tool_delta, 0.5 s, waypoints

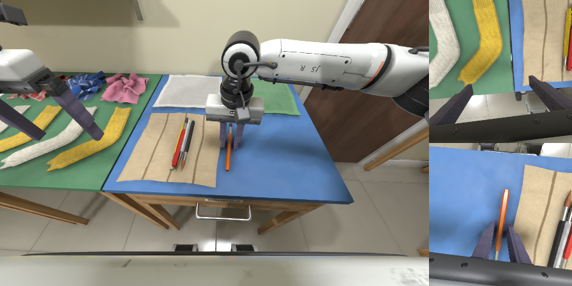R 46 364 279, 0 100 0, -99 0 12, 28. L -339 250 225, 0 100 0, 100 0 0, 128. Base. Head 0 52. Camera 1178, 0 78 62, 100 0 0

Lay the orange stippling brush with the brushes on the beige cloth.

R500500500500500501493 B500500500 E501500
